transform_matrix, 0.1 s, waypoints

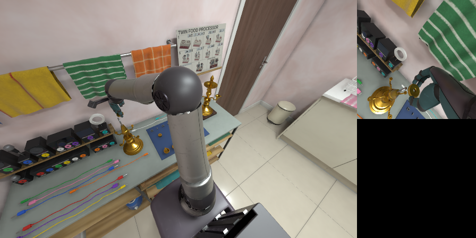R 600 152 1176, -1 -2 -100, 98 22 -1, 31, tips 15 23 124, 24 70 125, 6 70 125, -10 43 56, -22 41 51. Base. Camera 10 113 1655, 58 -35 -74, -52 -86 0
matrix: -0.221 0.975 -0.007 0.600 0.975 0.221 -0.021 0.152 -0.019 -0.012 -1.000 1.176; gripper: 0.031; thumb: 0.015 0.023 0.124; index: 0.024 0.070 0.125; middle: 0.006 0.070 0.125; ring: -0.010 0.043 0.056; little: -0.022 0.041 0.051
base: 0.000 0.000 0.000

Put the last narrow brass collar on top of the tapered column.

matrix: -0.216 0.976 -0.007 0.597 0.976 0.216 -0.022 0.166 -0.019 -0.012 -1.000 1.175; gripper: 0.016; thumb: 0.015 0.034 0.122; index: 0.023 0.064 0.124; middle: 0.006 0.065 0.123; ring: -0.010 0.044 0.055; little: -0.021 0.041 0.051
